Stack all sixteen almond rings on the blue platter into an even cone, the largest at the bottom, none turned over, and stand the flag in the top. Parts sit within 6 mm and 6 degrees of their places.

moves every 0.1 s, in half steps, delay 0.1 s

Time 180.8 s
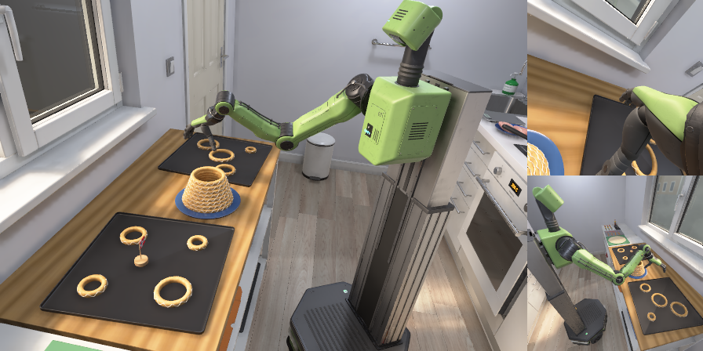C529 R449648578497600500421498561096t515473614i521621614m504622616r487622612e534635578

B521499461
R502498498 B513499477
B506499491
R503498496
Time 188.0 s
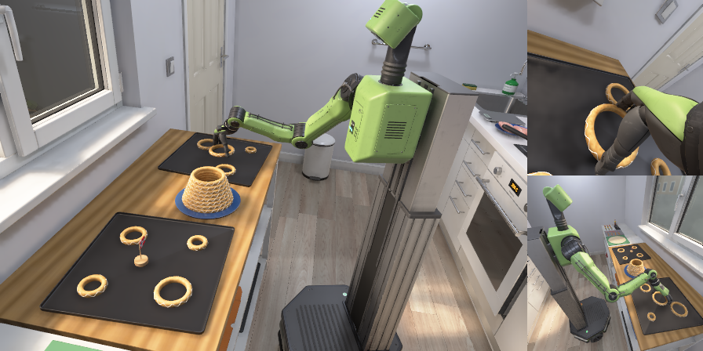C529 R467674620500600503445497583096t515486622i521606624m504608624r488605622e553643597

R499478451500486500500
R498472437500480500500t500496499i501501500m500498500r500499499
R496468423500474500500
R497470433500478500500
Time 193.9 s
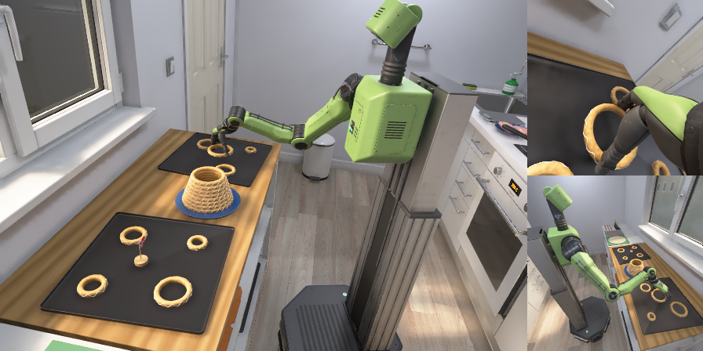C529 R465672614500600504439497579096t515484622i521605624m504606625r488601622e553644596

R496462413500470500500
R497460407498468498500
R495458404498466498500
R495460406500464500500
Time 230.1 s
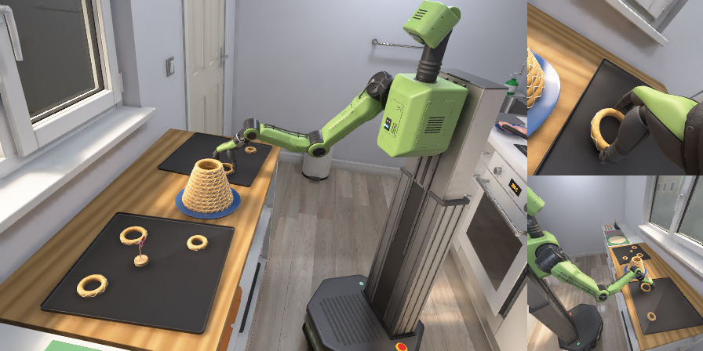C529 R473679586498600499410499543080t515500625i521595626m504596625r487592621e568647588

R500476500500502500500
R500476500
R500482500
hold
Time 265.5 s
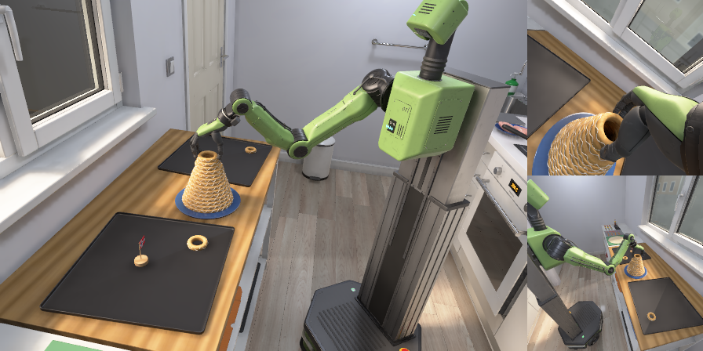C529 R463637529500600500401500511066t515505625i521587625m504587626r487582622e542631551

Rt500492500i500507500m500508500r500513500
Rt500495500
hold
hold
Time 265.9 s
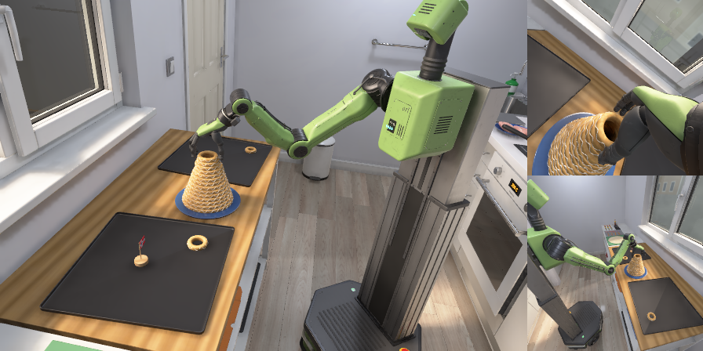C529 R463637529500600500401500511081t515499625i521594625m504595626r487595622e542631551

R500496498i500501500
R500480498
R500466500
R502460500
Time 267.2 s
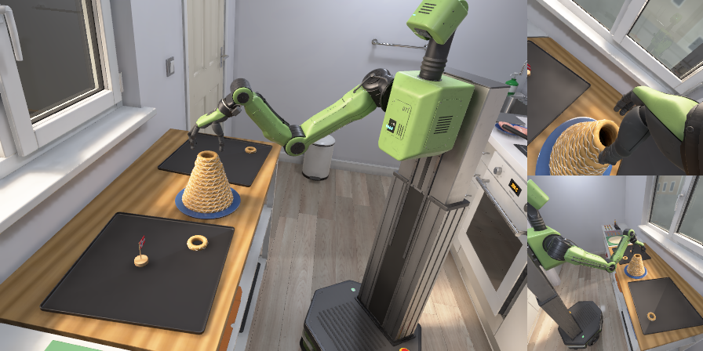C529 R463628526500600500400500507078t515501625i521593626m504593626r487594622e539627549

R500536423500474502500t500509500i500495500m500497499r500499500
R499552417500472502500t501521499i500488500m500493499
R499562415498472500500t500501500i500499500m500499500
R501568417498474500500t499492499i500504499
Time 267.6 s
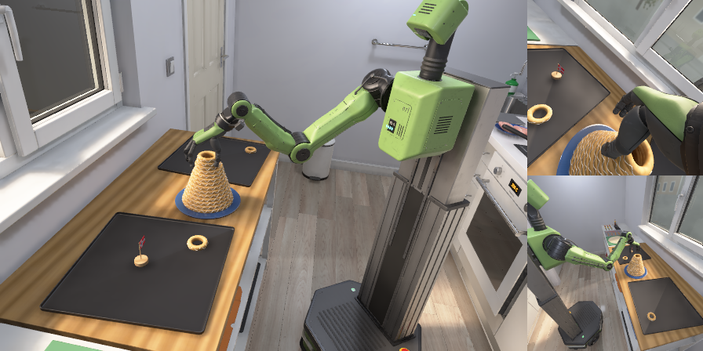C529 R462637510499600499401499487055t516516625i521584626m504588625r487592622e542630539

R501568417498474500500i500508499
R501568417498476500500t500492499
R501568417498476502500m500501500
R501568417498478502500
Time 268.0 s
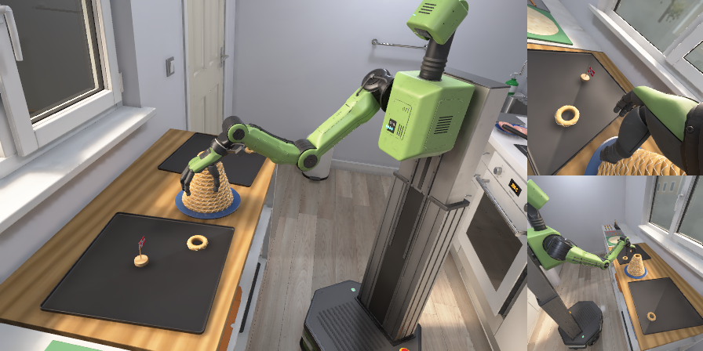C529 R462652492500600499405500469073t515503624i521591625m504591625r487592622e546632530

R499566419498480500500
R498564423500482500500
R501558432500484502500
R502546444498488502500
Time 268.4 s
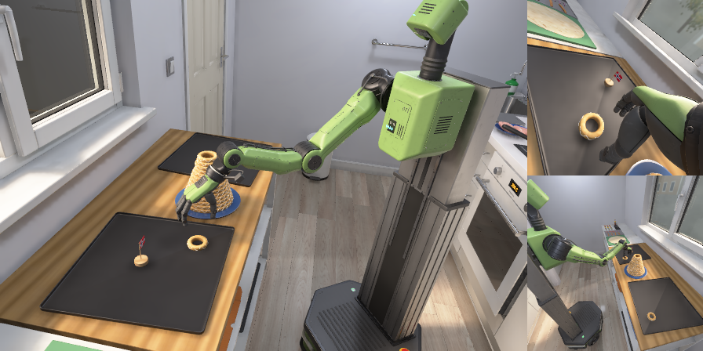C529 R462667475500600498411500454074t515502624i521591625m504591625r487592622e548629521

R501532460498492500500
R499516480
hold
R500498498
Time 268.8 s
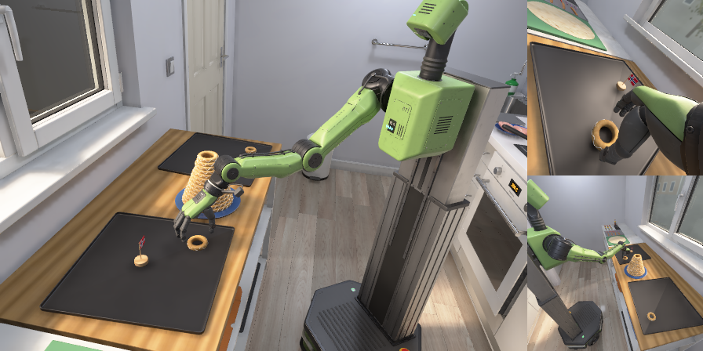C529 R462673468500600498413499450074t515502624i521591625m504591625r487592622e546626517

hold
hold
hold
R500510500
R500520500
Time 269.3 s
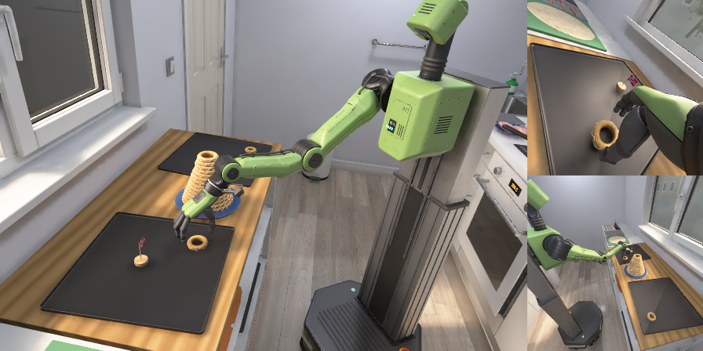C529 R462673467500600498413499450074t515502624i521591625m504591625r487592622e547626517

R500524500
R500522500
R502522500
R502522500
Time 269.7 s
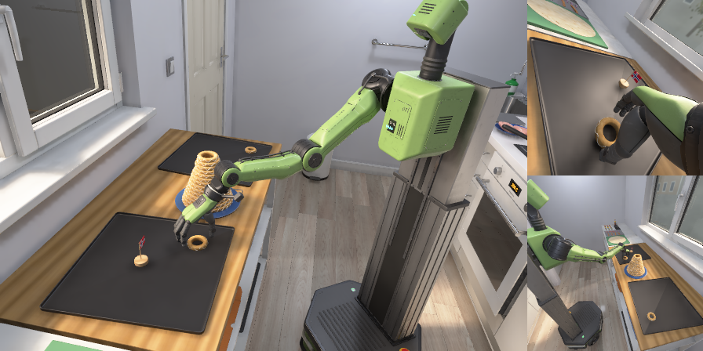C529 R462678467500600498413499450074t515502624i521591625m504591625r487592622e546625517

R500514500500500500500
hold
hold
Rt500505500i500494500m500496500r500496500
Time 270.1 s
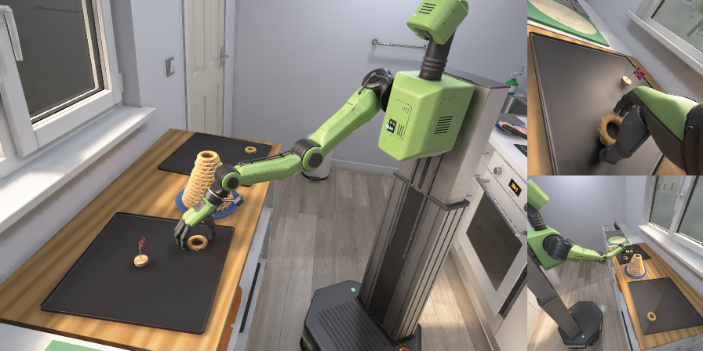C529 R462681467500600498413499450074t515502624i521591625m504591625r487592622e546625517

Rt500513500i500487500m500488500r500488500
Rt500513500i500487500
Rt500505500i500494500m500489500r500489500
Rt500501500i500499500m500501500
Rt500506500i500498500m500500499
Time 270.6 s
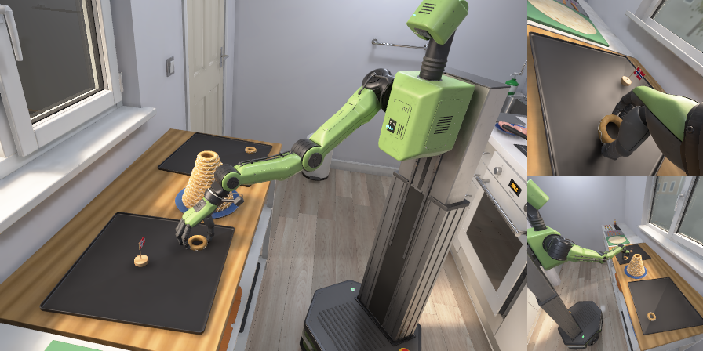C529 R462680467500600498413499450056t515510624i521581625m504582626r487580622e546625517

Rt500511499i500496500
Rm500498500
R500500500i500494500m500496500r500499500
Rt501509500i500493500m500495500r500498500
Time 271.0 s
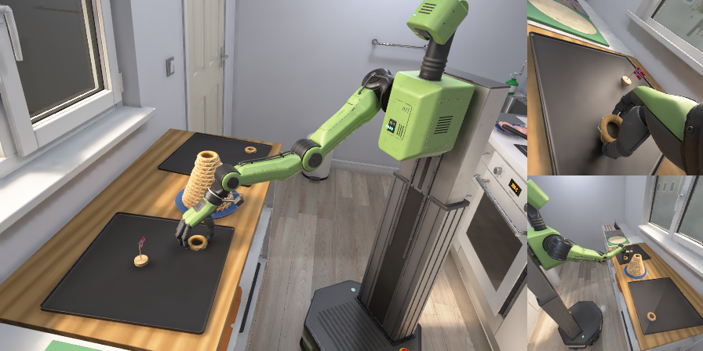C529 R462681467500600498413499450055t515512624i521582625m504583625r487577622e546625517

hold
hold
R500492500
R500482500
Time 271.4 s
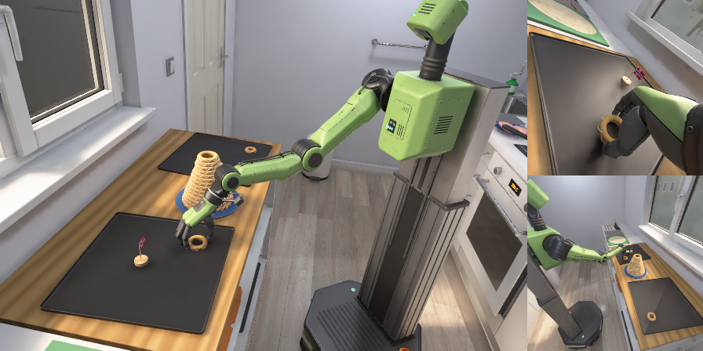C529 R462680467500600498413499450054t515512625i521580626m504582625r487575622e546625517

R500476500
R500476500
R500476500
R500478500
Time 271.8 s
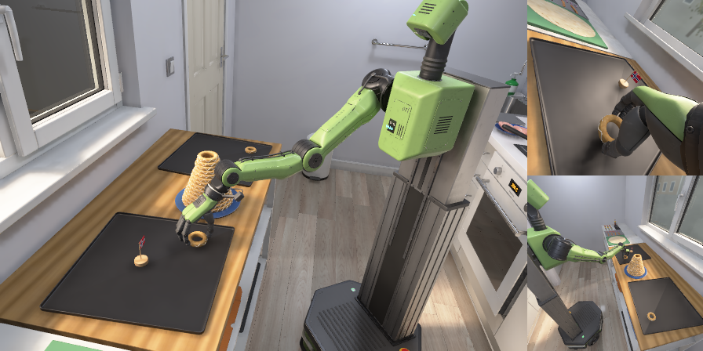C529 R462676467500600498413499450053t515512625i521580626m504581625r487575622e547626517

R500486498
hold
hold
hold
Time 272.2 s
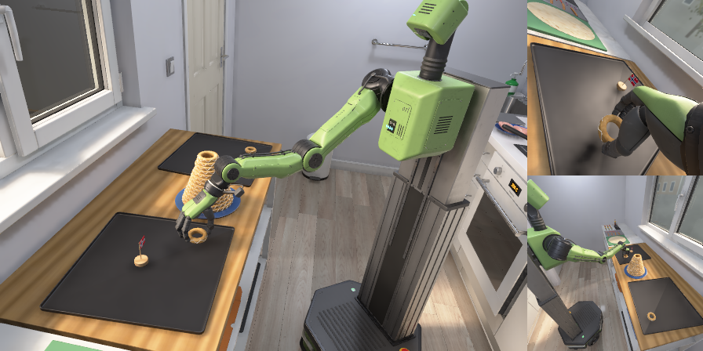C529 R462673467500600498413499450053t515512625i521580626m504581625r487575622e547626517

R500488512500502500500
R499474524500504500500
R499462534500508500500
R500454544500510500500
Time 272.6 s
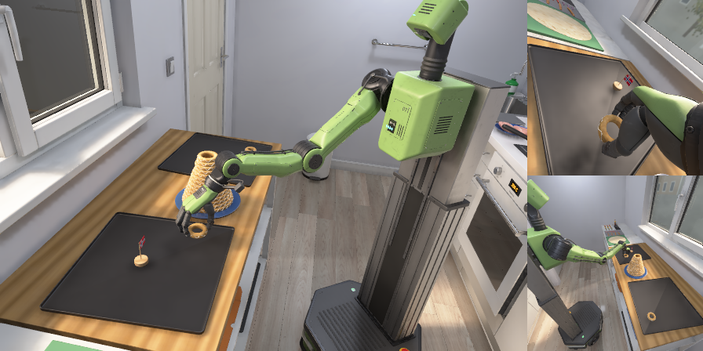C529 R462669471500600498412499452053t515512625i521580626m504581625r487575622e547627518

R501442555500512500500
R502434563500516498500
R501426569500518498500
R499426568500518498500
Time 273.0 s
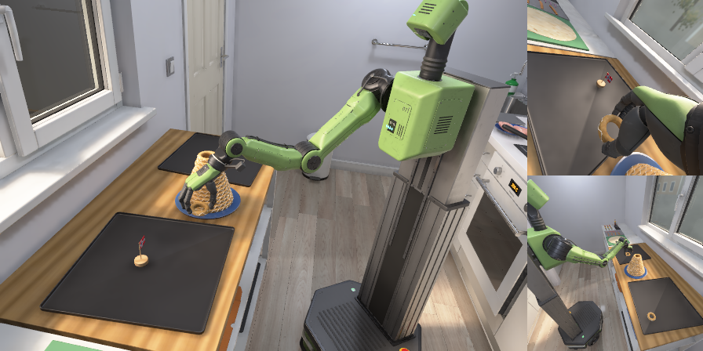C529 R462656483500600497408499462053t515512625i521580626m504581625r487575622e548631523

R498426570500520498500
R498426570500522498500
R500428573500524500500
R500434577500526500500
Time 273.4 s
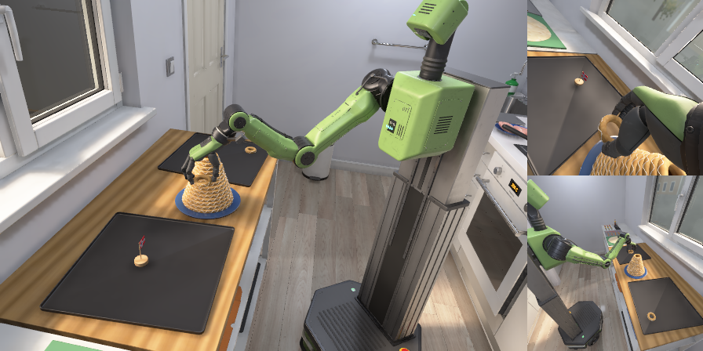C529 R462639498500600497403499478053t515512625i521580626m504581625r487575622e544629531

R499446585500528498500
R500458589500530498500
R499474585500530498500
R500488577500528498500
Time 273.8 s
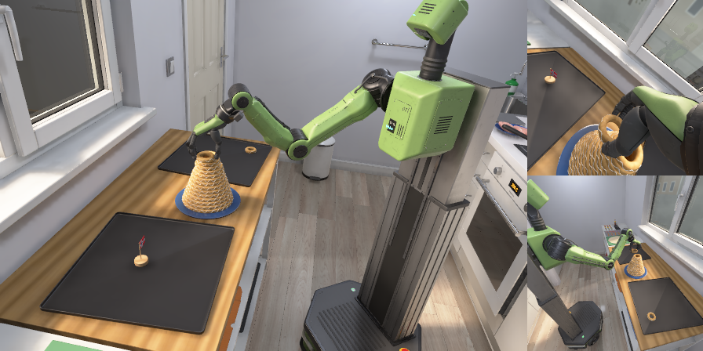C529 R463629517500600497400500500053t515512625i521580626m504581625r487575622e539627540

R500496561500522500500
R500500544500516500500
R500500526500510500500
hold
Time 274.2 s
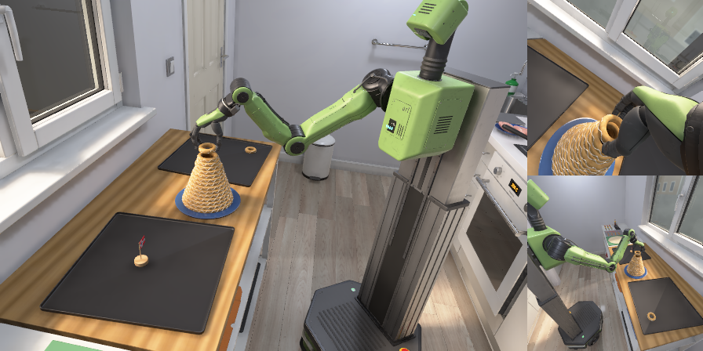C529 R463628529500600497401500515053t515512625i521580626m504581625r487575622e539627549

hold
hold
R500512500
R500524500
R500526500
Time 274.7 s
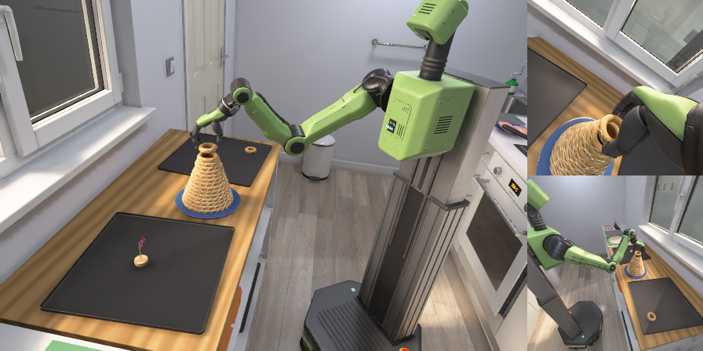C529 R463629529500600497401500516053t515512625i521580626m504581625r487575622e539627550

R500524498
hold
R500504500
R500502500
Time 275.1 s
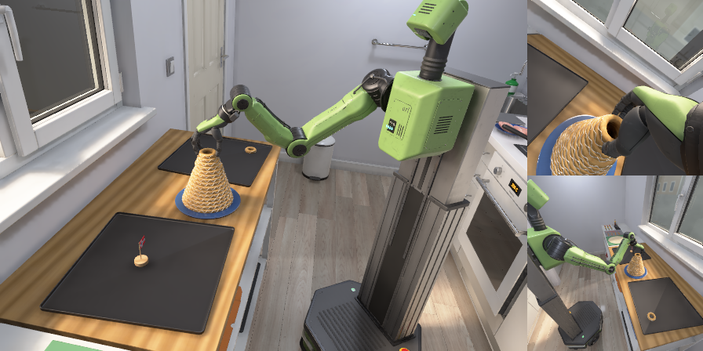C529 R463633529500600497401500516053t515512625i521580626m504581625r487575622e541630550

hold
Rt501507499i499495499m500498500
Rt500502500i500498500m500499500
Rt500499500i500501500m500501500r500501500
Rt500498500i500503500m500502500r500503500
Rt500497500i500504500m500504500r500504500
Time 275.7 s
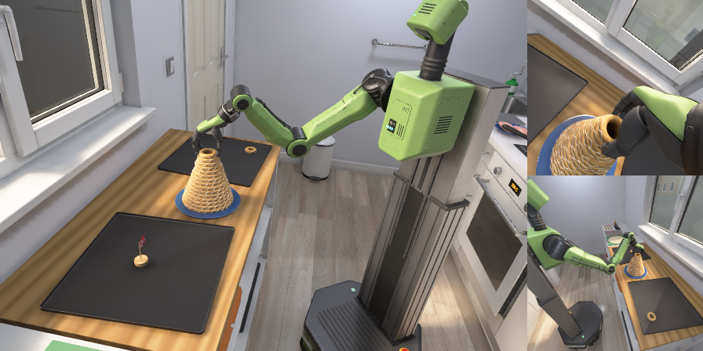C529 R463633529499600497401500516056t515511625i521581626m504582625r487576622e541630550

Rt500496500i500505500m500505500r500505500
Rt500493500i500508500m500508500r500514500
Rm500506500
hold
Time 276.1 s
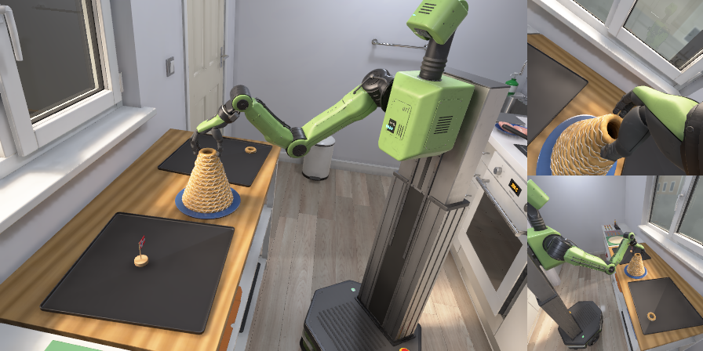C529 R463634529500600497401500516068t515505625i521588626m504589625r487586622e541630550

hold
R500496500
R500482500
R500466500
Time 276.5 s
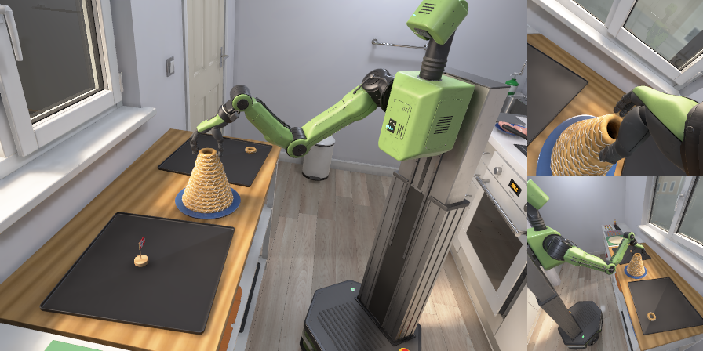C529 R463633529500600497401500516073t515503624i521591626m504591625r487591622e541630550

R500460500
R500462500
R500476500
hold
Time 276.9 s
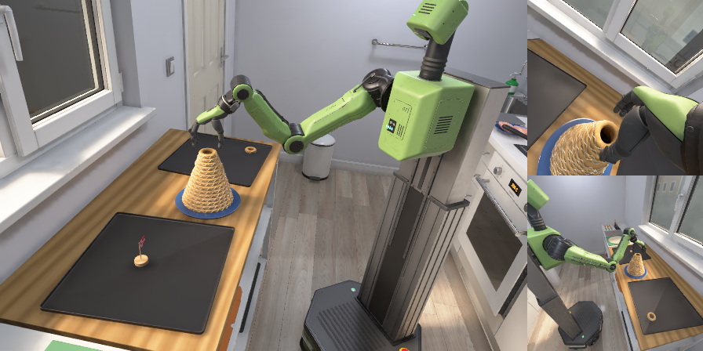C529 R463625529499600496401500516073t515503624i521591626m504591625r487591622e538626549

hold
B500500499
B498500491
B494500477
R504498503 B490500461
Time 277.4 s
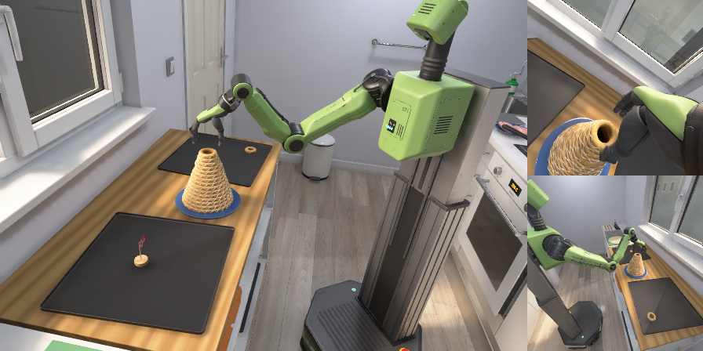C529 R463625532500600497402500517073t515503624i521591626m504591625r487591622e538625550

R505496507500500500500 B486501447
B484501437
B483501433
R500500498 B483501432
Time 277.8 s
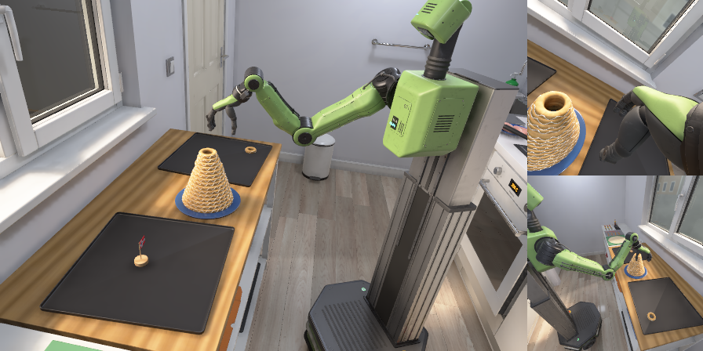C529 R474624564499600497406500534073t515503624i521591626m504591625r487591622e549625567

B484501436
B486501444
B488501455
R498500498 B492500469
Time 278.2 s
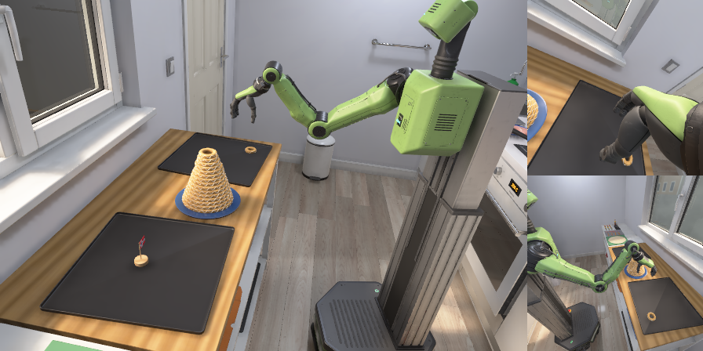C529 R492624596499600497414500551073t515503624i521591626m504591625r487591622e567625586

B496500485
R495502495
hold
hold
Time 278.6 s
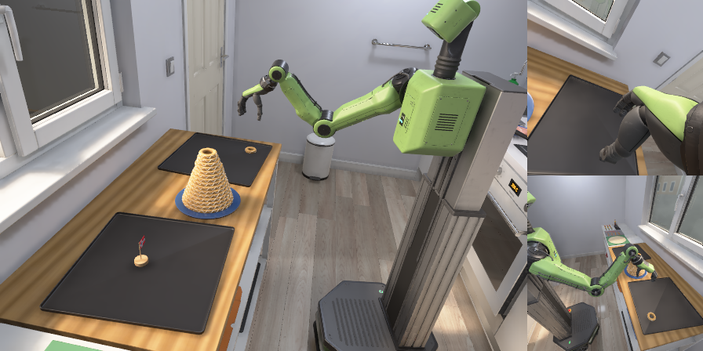C529 R497625602498600497416500554073t515503624i521591626m504591625r487591622e573625590

hold
R502514512500504500500t500501500i500499500m500498500r500499500
R503532525500510500500t500504500i500498500m500499500r500496500
R503548537500514500500t501518500i499490501m500495500
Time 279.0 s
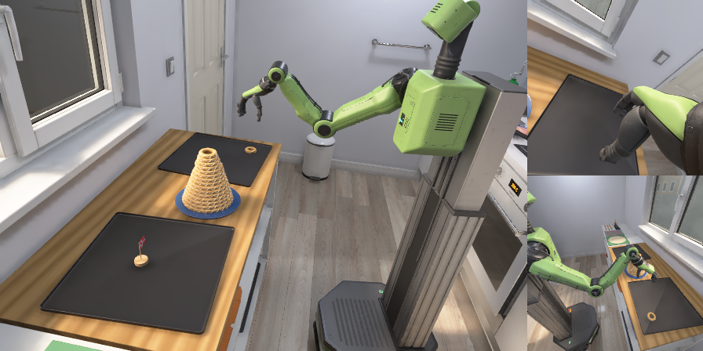C529 R497627604499600497417501556072t515503624i521590625m504590625r487591622e574626591

R504560547502516500500t500504500i500498500m500499500
R504570557502516500500t500517499i500490500m500493500
R506576559502518500500t499493500i500502499m500499500
R506580561502518500500
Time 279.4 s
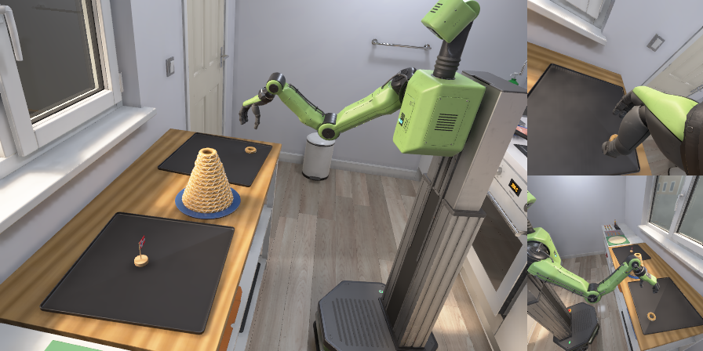C529 R498641614498600498424500565053t515516625i521583626m504586625r487588622e580630595

R505580563502516500500i500505500m500502500
R506578561502516500500
R508576562502514502500
R506572557502510500500
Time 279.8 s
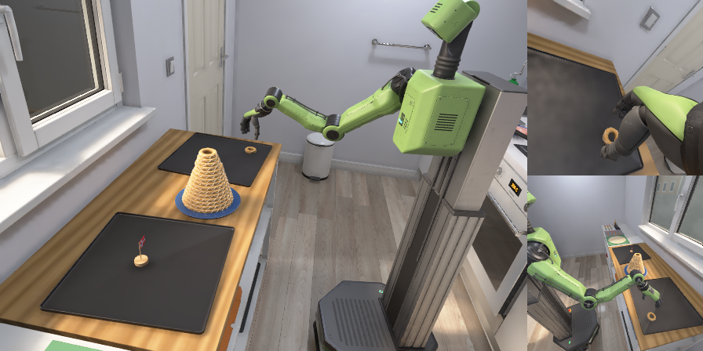C529 R499658628498600498433500574064t515507625i521587626m504587625r487588622e586632600

R505562551502508500500
R504550541502506500500
R504538529502504500500
R504518517
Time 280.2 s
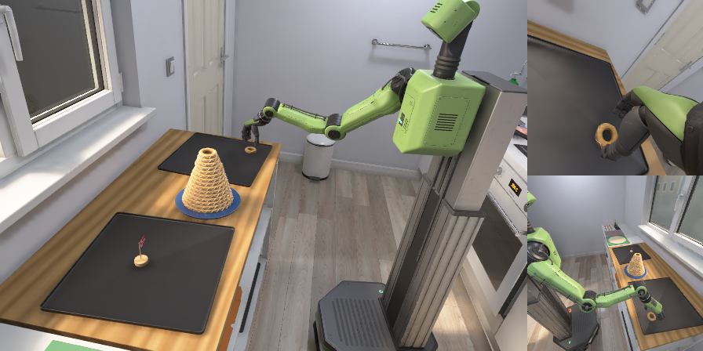C529 R500671638498600499437499578065t515507625i521587626m504587625r487588622e588633603

hold
hold
hold
R500510498
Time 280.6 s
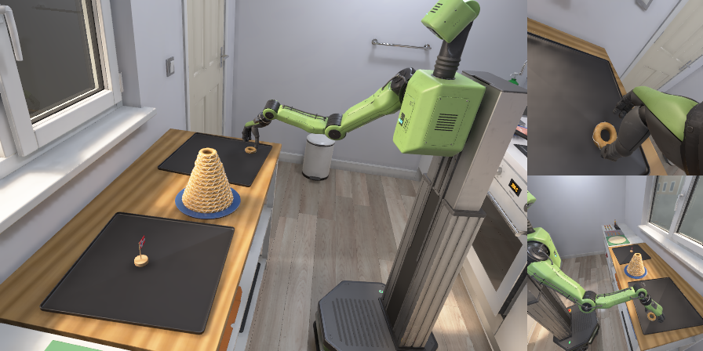C529 R500673640498600500438499578065t515507625i521587626m504587625r487588622e589633604

R500520498500498500500
R500524498500496500500
R498522498
R500524498500498500500
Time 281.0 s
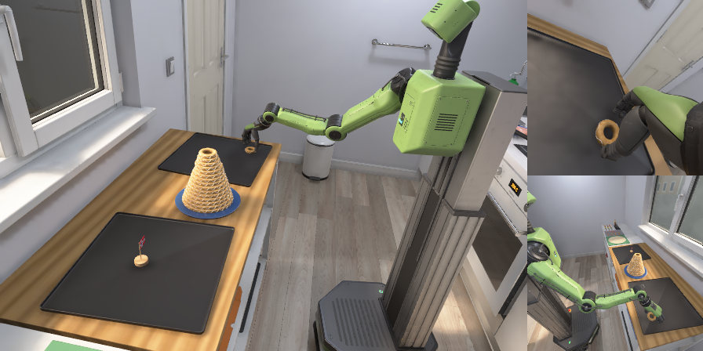C529 R500677640498600500436499577065t515507625i521587626m504587625r487588622e589633603

R500522498500496500500
R500514498
hold
hold
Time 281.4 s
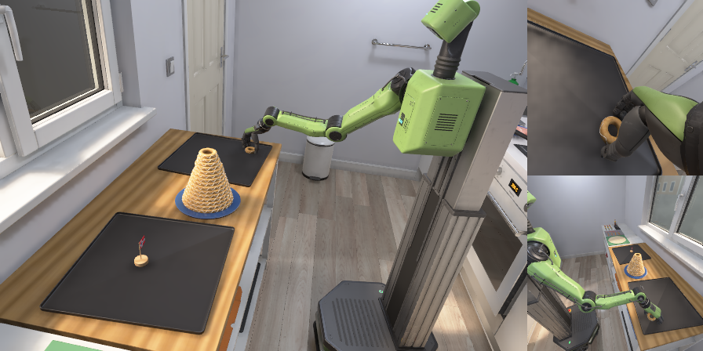C529 R500680639498600500435499576065t514507625i521587626m504587625r487588622e589634603

Rt501507500i500493500m500492500r500492500
Rt501511500i500489500m500488500r500488500
Ri500489500m500488500r500488500
Rt500510500i500495500m500495500r500495500
Rt500499500m500499500r500494500
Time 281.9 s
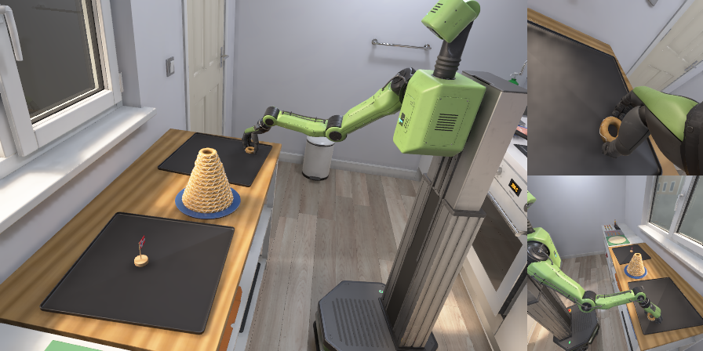C529 R500680639498600500435499576049t515513625i521577626m504577626r487577622e589634602

Rt500504499i500498499m500499499
Rt501508499i500495499m500497499
hold
Rt501510499i500494499m500496499r500498500
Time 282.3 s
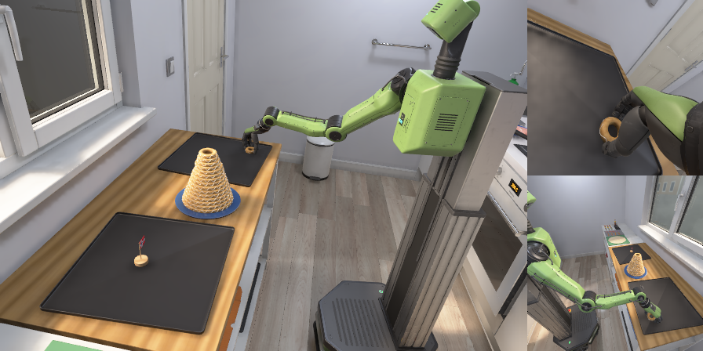C529 R500680639498600500435499576048t515513624i521576625m504576625r487571622e589634602

Rt501510499m500496499
hold
Rm500496500
hold
R500496502
R500486502500502500500
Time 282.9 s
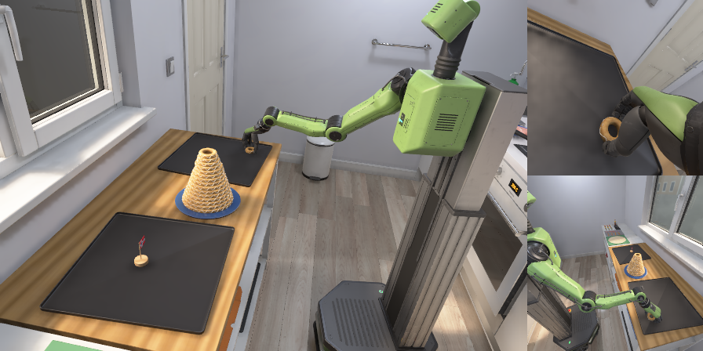C529 R500680639498600500435499576046t515514624i521575625m504575626r487570622e589634602

R500478500
R500474500500502502500
R502476500500504500500
R500476500
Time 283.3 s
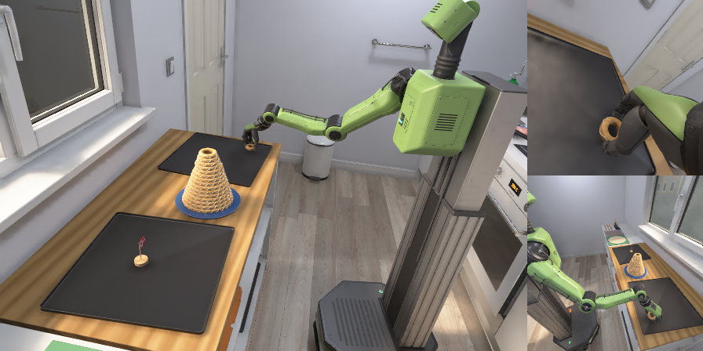C529 R500676639498600500436499577046t515514624i521575625m504575626r487570622e589634603

R500482500
R500492500
hold
hold
R500484498500502500500
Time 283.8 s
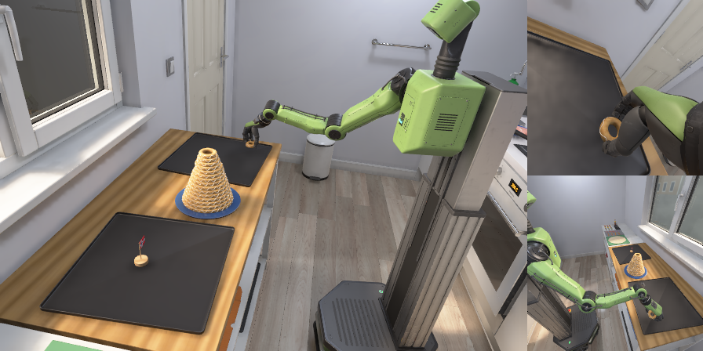C529 R500673639498600500437499578046t515514624i521575625m504575626r487570622e589633604

R499464496
R499444494500502500500t499509499
R499430494
R499416494500502498500
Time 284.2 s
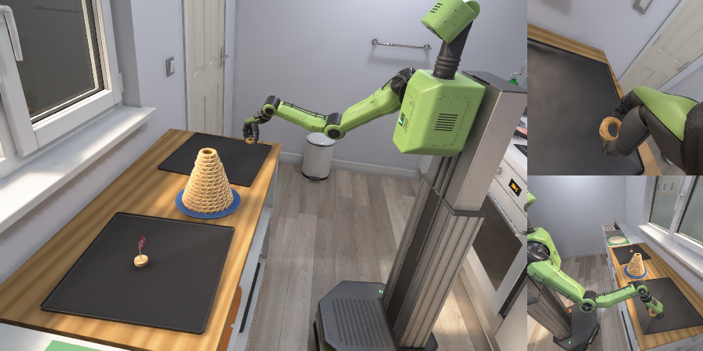C529 R500666639498600500438499579046t515514624i521575625m504575626r487570622e588632604

R499402492
R499398490502498498500
R499398490
R499408492500496498500
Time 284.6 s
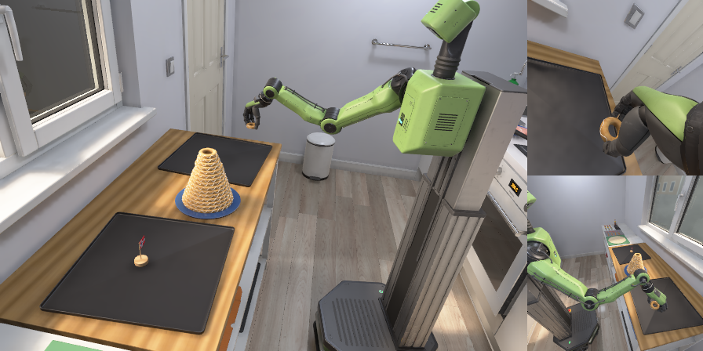C529 R500646637499600501438498579046t514514624i521575625m504576626r487570622e583626606

R499420492500496498500
R499436494500496498500
R501452496
R500476498500498500500
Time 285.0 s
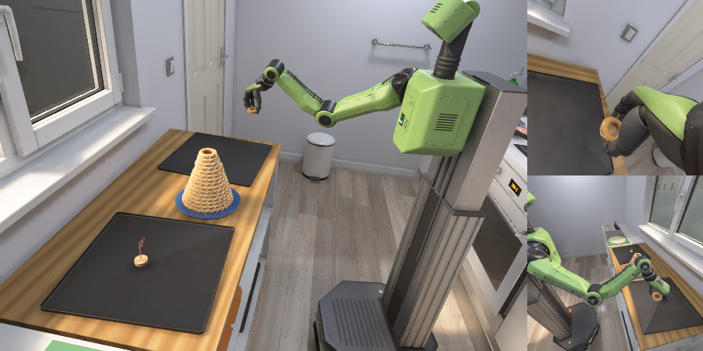C529 R500628635500600501436499577046t514514624i521575625m504576626r487570622e578619606

hold
R500500500t501509499m501495499
hold
B500500501
B500500507
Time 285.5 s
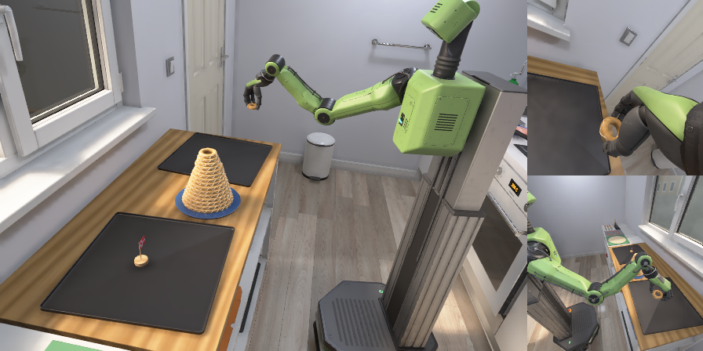C529 R500625635500600501436499576046t515514624i521575625m504575626r487570622e577618607

B500500519
R498500498 B500500533
B500500545
R499500496 B500500556
